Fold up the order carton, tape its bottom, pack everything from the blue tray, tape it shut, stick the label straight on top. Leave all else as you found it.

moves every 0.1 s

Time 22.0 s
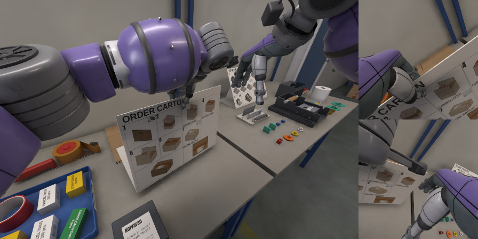C532 R545534341500600500486500599096t515488623i521606624m504606625r487607622e602529287 L502550359493599512553514416000t517464624i526451625m505451623r488452620e455515292 E491533

L501473498
L501478499
L501489499
L500497499
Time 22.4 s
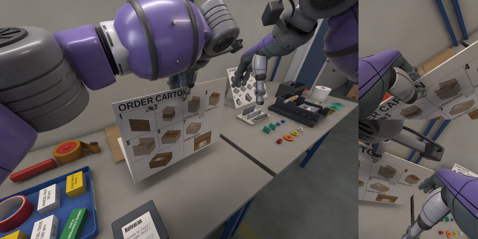C532 R545533341500600500486500599096t515488623i521606624m504606625r487607622e602529287 L502543359493599512553514416000t517464624i526452625m505451623r488451621e456511291 E491533

Li493513493m500505497
hold
L500490500e502491497
L500472501500501500500e506477492
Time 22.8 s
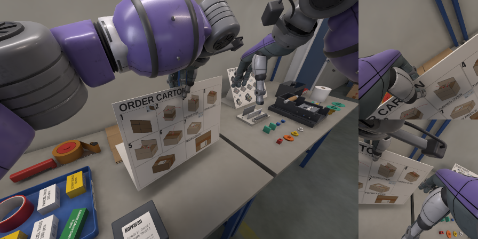C532 R545534341500600500485500599096t515488623i521606624m504606625r487607622e602529287 L502541359493599511553514416000t516464624i523450625m505451623r488452620e456510291 E491533

L500465500e509476492
L500479499e506488496
Le501498499
L500500501
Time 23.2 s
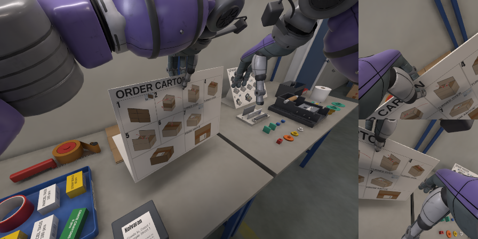C532 R545534341500600500486500599096t515488623i521606624m504606625r487607622e602529287 L502533359493599511552513416000t517464624i523450625m505451623r488452620e458504289 E491533

hold
B500501500
B499503501
B499507503
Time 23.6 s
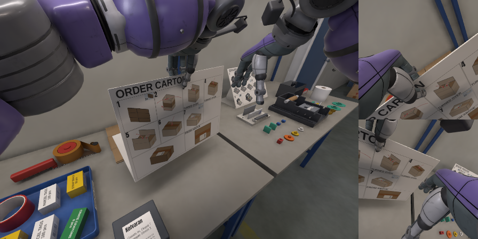C532 R545533341500600500485500599096t515488623i521606624m504606625r487607622e602529287 L502533359493599512552514416000t517464624i523450625m505451623r488452620e459504289 E491533

B499512504
B499516505
B498519507
B498522508
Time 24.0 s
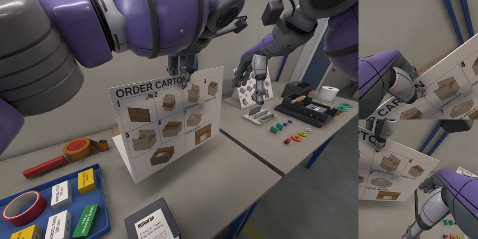C532 R545533341500600500485500599096t515488623i521606624m504606625r487607622e603529286 L502533359493599512552514416000t517464624i523450625m505451623r488452620e460504289 E491533

B498525509
B497529510
B497531511
B497533512
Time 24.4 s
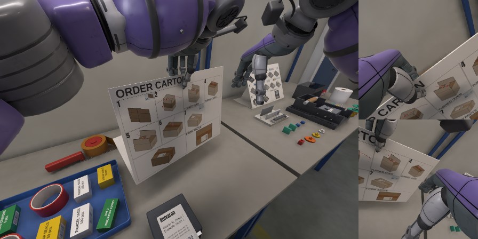C532 R545533341500600500485500599096t515488623i521606624m504606625r487607622e604529287 L502533359493599512552514416000t517464624i523450625m505451623r488452620e461504289 E491533

B497535513
Lt501474488m500506496 B496537514
B496537513
B496538513
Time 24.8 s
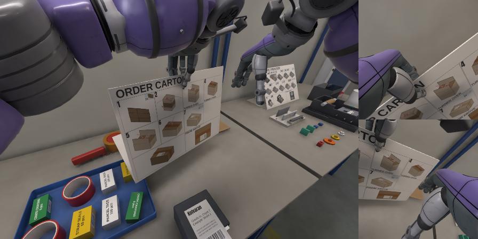C532 R545533341500600500486500599096t515488623i521606624m504606625r487607622e604529287 L502533359493599512552514416000t516463624i523450625m504451623r488452620e461504289 E491533

B497539514
B497539514
B496538514
B496537513
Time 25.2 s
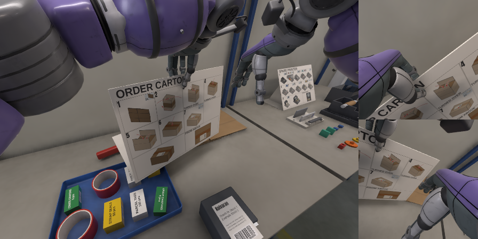C532 R545533341500600500486500599096t515488623i521606624m504606625r487607622e605529286 L502533359493599512552513416000t516463624i523450625m504451623r488453620e461504289 E491533

B497535513
B497533512
B497531511
B497528510
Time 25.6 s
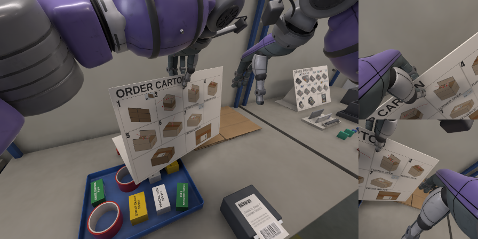C532 R545533341500600500486500599096t515488623i521606624m504606625r487607622e604529287 L502533359493599512552513416000t516463624i523450625m504451623r488453620e461504289 E491533

B498526509
B498522508
B498519507
B498516506
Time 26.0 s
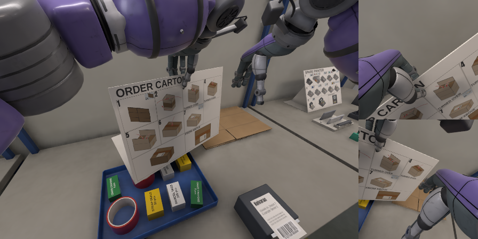C532 R545533341500600500486500599096t515488623i521606624m504606625r487607622e603529287 L502533359493599512552513416000t516463624i523450625m504451623r488453620e460504289 E491533

B499512504
B500508503
hold
Lt500474489i497516493r501502499
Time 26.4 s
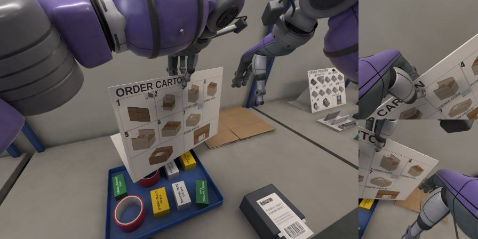C532 R545533341500600500486500599096t515488623i521606624m504606625r487607622e602529287 L502533359493599512552513416000t516463624i522450625m504451623r488453620e459504289 E491533

hold
hold
Li500514493m501507496r500501500
hold
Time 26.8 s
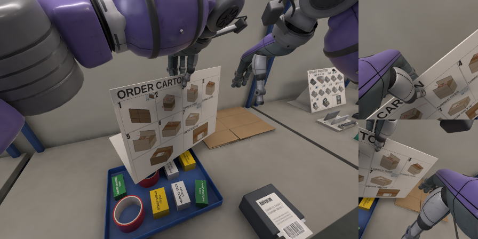C532 R545533341500600500485500599096t515488623i521606624m504606625r487607622e602529287 L502533359493599512552514416000t515463624i519450625m505451623r488453620e459504289 E491533

hold
hold
E504499
E522496
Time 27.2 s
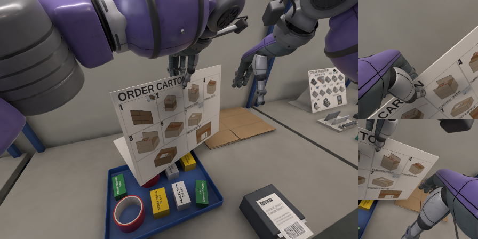C532 R546533340500600500486500599096t515488623i521606624m504606625r487607622e602529286 L503533359493599512552514415000t516463624i520449625m505451623r488452621e459504289 E492533

E553491
E587486
E612482
E622480
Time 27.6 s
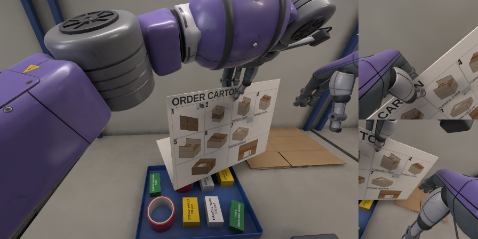C528 R583535316500600500523500597096t515488623i521606624m504606625r487607622e616530245 L550534349498599513518514403000t516463624i520449625m505451623r488452621e483505299 E513529

E614481
E589486
E553492
hold
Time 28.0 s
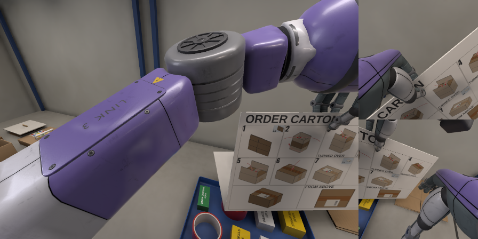C525 R608536280500600500556500583096t515488623i521606624m504606625r487607622e614532202 L589536322503599513482514403000t516463624i520449625m505451623r488452621e509507300 E534526

hold
hold
hold
hold
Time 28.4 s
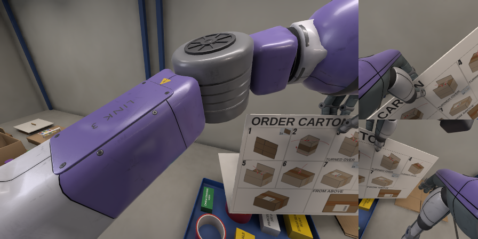C525 R609536278500600500557500582096t515488623i521606624m504606625r487607622e614532200 L591536321503599513481514403000t516463624i520449625m505451623r488452621e511507299 E535526

hold
L485501511500501500500
L470503522500502500500
L461504529500502500500
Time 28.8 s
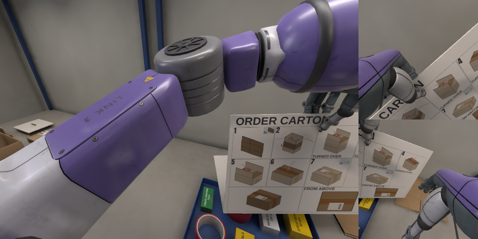C525 R609536278500600500557500582096t515488623i521606624m504606625r487607622e614532200 L583537327503599513479514403000t516463624i520449625m505451623r488452621e504507306 E535526

L462504528500503500500e459502530
L463504527500503501500e460503526
L464503526500502501500e461502521
L465504526500502500500
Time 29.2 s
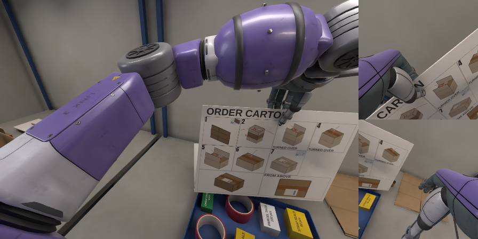C525 R609536278500600500557500582096t515488623i521606624m504606625r487607622e614532200 L567539338504599513475514404000t516462624i520449625m505451623r488453621e487508318 E535526

L464504527500503500500
L463503527
L464503526499502501500
L464504526500503501500e461507509
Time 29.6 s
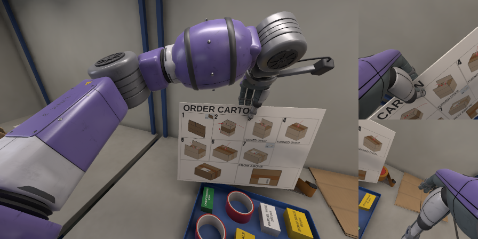C525 R609536278500600500557500582096t515488623i521606624m504606625r487607622e614532200 L551541350504599513471513405000t516462624i520449625m505451623r488453621e470512324 E535526

L464504527500503500500e461507507
L465503526500502500500e462507504
L464504526500502500500e464507502
L464504527500502500500t499476489
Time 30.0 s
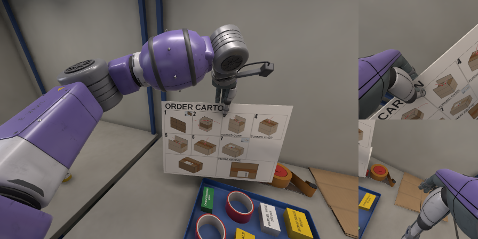C525 R609536278500600500557500582096t515488623i521606624m504606625r487607622e614532200 L536543362505599513468514406000t516462624i520449625m505451623r488453621e454515326 E535526

L464502527500503500500
L464504526
L464504526500502500500
L464504527501503500500
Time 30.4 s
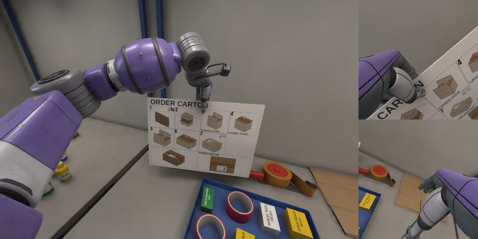C525 R609536278500600500557500582096t515488623i521606624m504606625r487607622e614532200 L521545373505599512464513408000t516462624i520449625m505451623r488453621e440520326 E535526

L464503527501503500500e474505494
L463504527500502500500
L466503524500502500500
L480503514
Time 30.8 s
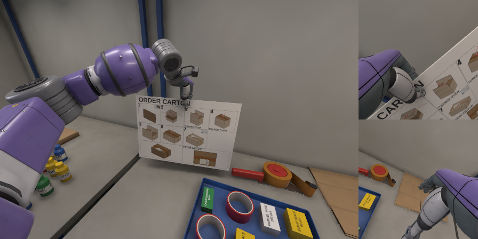C525 R609536278500600500557500582096t515488623i521606624m504606625r487607622e614532200 L506547384506599512461513409000t515462624i520449625m505451623r488453621e430523323 E535526

L493500505
hold
hold
hold
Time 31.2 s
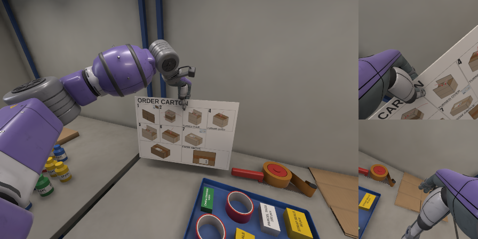C525 R609536278500600500557500582096t515488623i521606624m504606625r487607622e614532200 L505547385506599512461514409000t515462624i520449625m505451623r488452621e428524323 E535526

hold
L503508501500505500500
L505518503500510500500
L505522505500511500500
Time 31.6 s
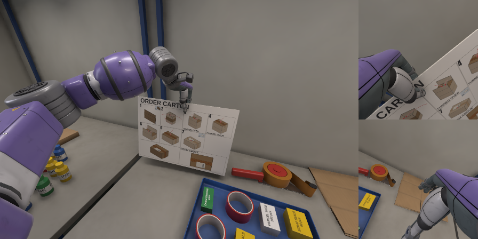C525 R609536278500600500557500582096t515488623i521606624m504606625r487607622e614532200 L507552385507599512453513413000t515462624i520449625m505451623r488453621e428526323 E535526

L504521504500511500500
L503520502500507500500
L502517501501503500500
L501509500
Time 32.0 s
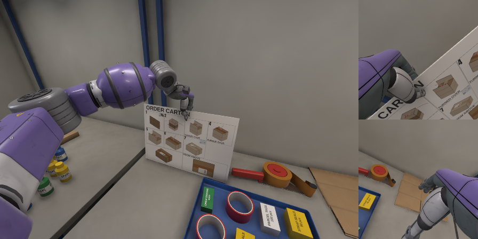C525 R609536278500600500557500582096t515488623i521606624m504606625r487607622e614532200 L508560386507599511445514418000t515462624i520449625m505451623r488452621e427529323 E535526

hold
hold
L503501508t499479491i500512495r499500500
L506504516t498483494i501509497m499506497
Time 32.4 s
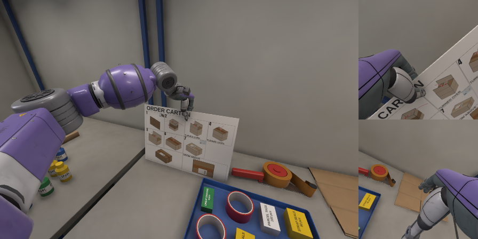C525 R609536278500600500557500582096t515488623i521606624m504606625r487607622e614532200 L509561389508599512445514417000t515462624i520449625m505451623r488452621e428530324 E535526

L508505518t498487495i501507498m499505497e516498506
L508506518t497490496i500506498m500504498e514498504
L508507518t497491497i499506498m501503498
L508508518t497492497i499505498m500502499
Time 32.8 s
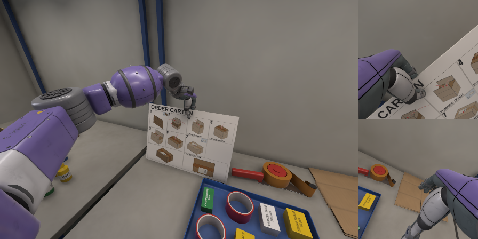C525 R609536278500600500557500582096t515488623i521606624m504606625r487607622e614532200 L512563397508599511445513417000t515464624i521447626m505451623r487452621e435530326 E535526

L507510519m500501499
L507511519t497493498
L507511518m500501500
L507512518
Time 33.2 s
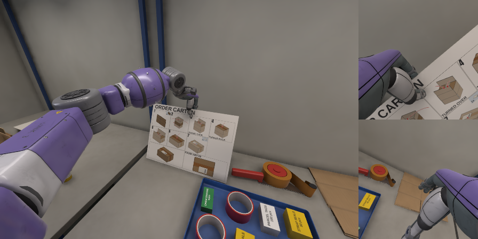C525 R609536278500600500557500582096t515488623i521606624m504606625r487607622e614532200 L516566405508599511445513417003t515465624i521444627m504450624r487452621e444531328 E535526

L507513518501501500500t497494499m500501500
L506512517t497494498
L504509510
L501506504
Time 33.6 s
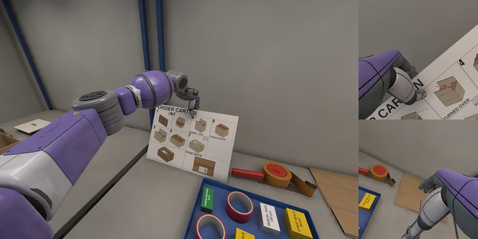C525 R609537278500600500557500582096t515488623i521606624m504606625r487607622e614532200 L518568410507599510445512417005t515466624i521441627m504450624r487452621e452532329 E535526

hold
hold
L500500500500500500500
hold
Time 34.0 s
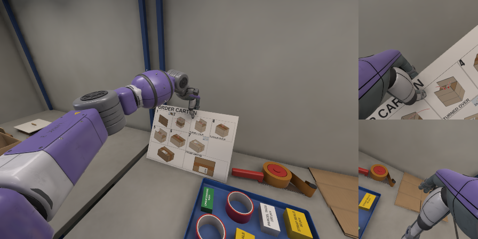C525 R609536278500600500557500582096t515488623i521606624m504606625r487607622e614532200 L518568410507599509445511417005t515466624i521442627m504450624r487452621e453532329 E535526

hold
hold
L500499500500500500500
hold
hold
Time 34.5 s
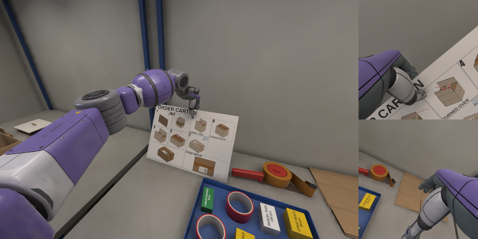C525 R609536278500600500557500582096t515488623i521606624m504606625r487607622e614532200 L518568410506600508446510417005t515466624i521443627m504450624r487452621e454531329 E535526

hold
Lt498493499
L500502500t499497500i500505499
Lt500500499i500499500m500499500r500499500
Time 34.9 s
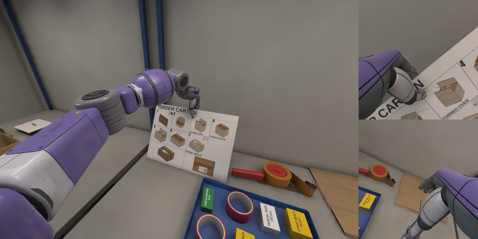C525 R609536278500600500557500582096t515488623i521606624m504606625r487607622e614532200 L518568410507599508446510417005t515466624i521442627m504450624r487452621e454531329 E535526

Lt500501500
Lt500502500i500500499m500498500r500498500
Lt500503500i500499499m500498500r500498500
Lt500504500i500497500m500496500r500497500
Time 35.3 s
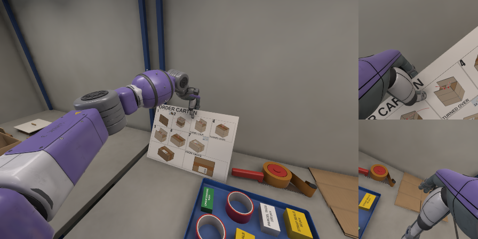C525 R609536278500600500557500582096t515488623i521606624m504606625r487607622e614532200 L518568410507599508445511417009t515468624i521440627m504448624r487449621e453532329 E535526

Lt500509500i499488499m500487501r500488500
Lt500513500i499483498m500484501r500483500
Lt500516500i499479496m500483501r500475500
Lt500512500i500489499m500484501r501484500
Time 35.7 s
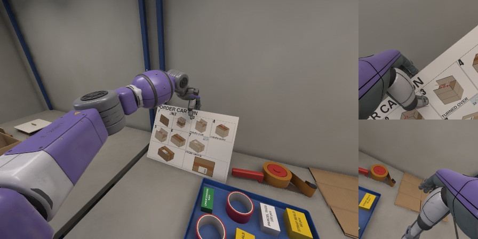C525 R609536278500600500557500582096t515488623i521606624m504606625r487607622e614532200 L518568410507599509445511417040t515482624i520423625m504431625r487430622e453532329 E535526

Lt500505500i501497500r501489500
Lt500499500i501502501
Lt500498500r500498500
Lt500499500i500501501
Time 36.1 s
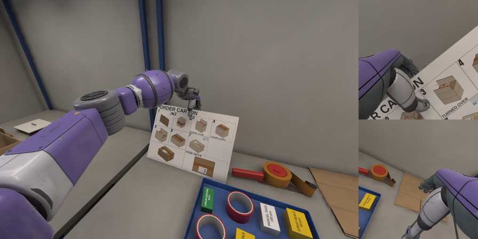C525 R609536278500600500557500582096t515488623i521606624m504606625r487607622e614532200 L518568410507599509445511417050t515486624i521420625m504421626r488420622e453532329 E535526

L500494502502500499500
L501486505503501499500
L501479506
L503475505
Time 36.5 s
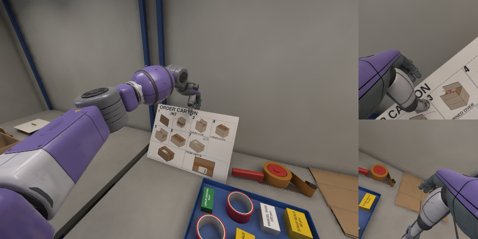C525 R609536278500600500557500582096t515488623i521606624m504606625r487607622e614532200 L518562412508599511445514418050t515486624i521420626m504421626r488420622e455530329 E535526

L503473505
L503474505
L502480504
L501491502
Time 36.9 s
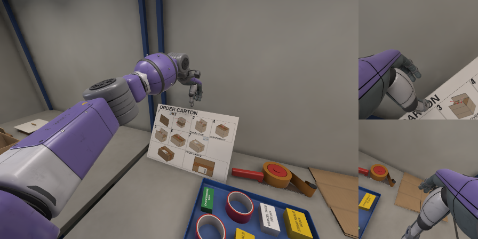C525 R609536278500600500557500582096t515488623i521606624m504606625r487607622e614532200 L519552413508599511445514418050t515486624i521420626m504421626r488420622e461525328 E535526

hold
hold
hold
B500499500
B501496501
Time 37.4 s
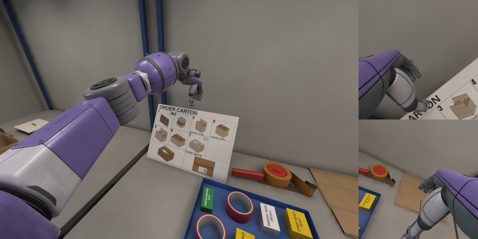C525 R609536278500600500557500582096t515488623i521606624m504606625r487607622e614532200 L519552414508599511445514418050t515486624i521420626m504421626r488420622e462525328 E535526

L500500500 B501494501
B502491501
B502489502
B502487503
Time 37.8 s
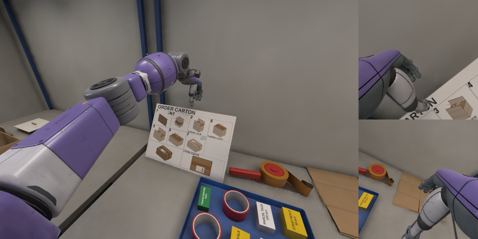C525 R609536278500600500557500582096t515488623i521606624m504606625r487607622e613532200 L519552414508599511445514418050t515486624i521420626m504421626r488420622e462525328 E535526

B503484503
B503482503
B504480503
B504478504
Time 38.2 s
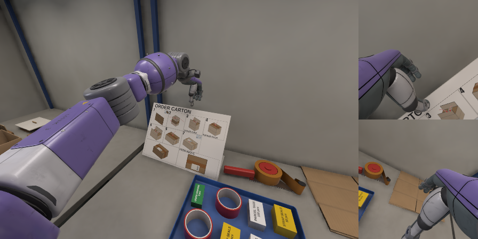C525 R609536278500600500557500582096t515488623i521606624m504606625r487607622e613532200 L519552414508599511445514418050t515486624i521420626m504421626r488420622e461525329 E535526

B505475504
B505474505
B505473505
B505471505
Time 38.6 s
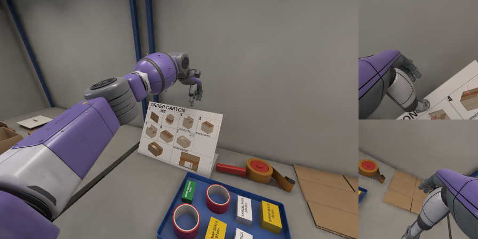C525 R609536278500600500557500582096t515488623i521606624m504606625r487607622e612532200 L519552414508599511445514418050t515486624i521420626m504421626r488420622e461525329 E535526

B506469505
B506467506
B506466506
B507464506
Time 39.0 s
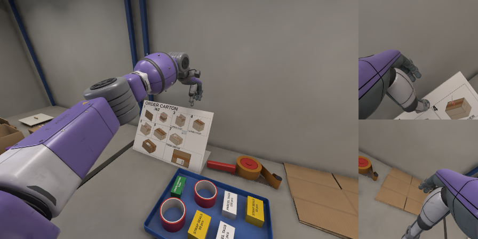C525 R609536278500600500557500582096t515488623i521606624m504606625r487607622e612532200 L519552414508599511445514418050t515486624i521420626m504421626r488420622e461525329 E535526

B507463506
B507463506
B507461507
B507461507
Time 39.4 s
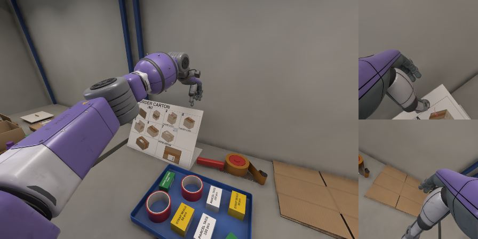C525 R609536278500600500557500582096t515488623i521606624m504606625r487607622e612532200 L519552414508599511445514418050t515486624i521420626m504421626r488420622e460525329 E535526

B507461507
B508460507
B508460507
B508460507
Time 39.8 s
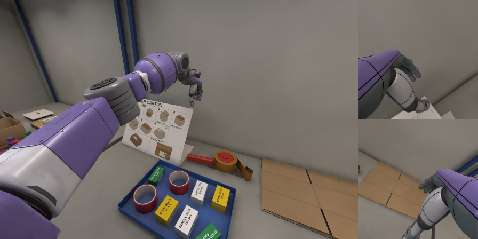C525 R609536278500600500557500582096t515488623i521606624m504606625r487607622e612532200 L519552414508599511445514418050t515486624i521420626m504421626r488420622e460525329 E535526

B507460507
B507460507
B508459507
B508460507
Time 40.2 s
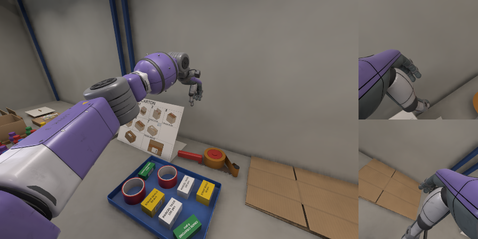C525 R609536278500600500557500582096t515488623i521606624m504606625r487607622e612532200 L519552414508599511445514418050t515486624i521420626m504421626r488420622e460525329 E535526

B507461507
B507461507
B507463506
B507464506
